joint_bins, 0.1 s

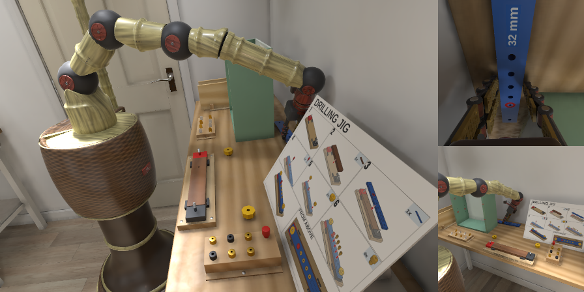R joints -4 51 42 23 29 76 61, 762 187 30, -20 46 -86, -92 -39 1, 40. Torso joints 265. Base. Camera 777 -727 488, -29 83 -47, 96 26 -12

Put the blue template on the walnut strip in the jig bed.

131 120 132 133 129 125 131 59 128 128 128 128
